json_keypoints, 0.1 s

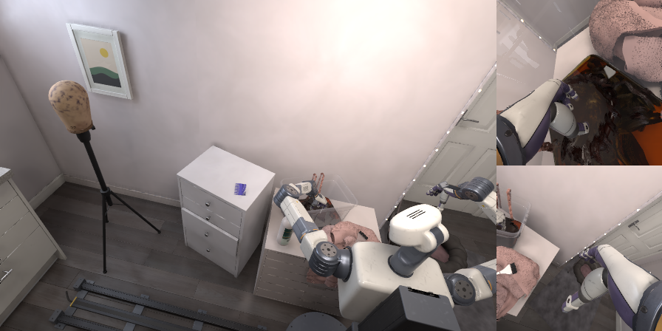R 450 -260 457, 0 0 -100, 100 0 0, 96, tips 15 -12 123, 21 106 124, 4 106 125, -13 107 122, -28 104 102. L 641 154 38, 0 2 -100, -30 95 2, 31, tips 15 -15 124, 15 -79 125, 7 -44 74, -10 -40 66, -21 -39 60. Base. Camera -486 479 1257, 75 9 -65, 20 -97 9
{"right": {"points": [450.0, -260.2, 577.4, 391.9, -260.1, 457.4, 507.9, -260.3, 457.4], "thumb": [15.0, -12.0, 123.1], "index": [21.1, 105.6, 124.2], "middle": [3.9, 106.3, 125.3], "ring": [-12.5, 106.7, 121.6], "little": [-28.1, 104.4, 102.2]}, "left": {"points": [641.1, 151.8, 158.2, 633.0, 178.0, 38.6, 648.4, 129.4, 37.7], "thumb": [14.9, -15.3, 124.4], "index": [15.1, -79.0, 125.2], "middle": [6.5, -43.5, 73.9], "ring": [-10.0, -40.3, 66.3], "little": [-21.5, -39.1, 59.8]}, "base": [0.0, 0.0, 0.000]}

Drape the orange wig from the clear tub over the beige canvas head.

{"right": {"points": [450.0, -260.1, 577.0, 391.9, -260.1, 457.0, 507.9, -260.2, 456.9]}, "left": {"points": [640.4, 151.4, 146.8, 632.5, 178.1, 27.2, 648.1, 128.8, 26.4], "thumb": [14.9, -14.7, 124.4], "index": [15.1, -79.5, 125.2], "middle": [6.6, -43.6, 74.0], "ring": [-10.1, -40.0, 66.2], "little": [-21.4, -39.2, 60.0]}}
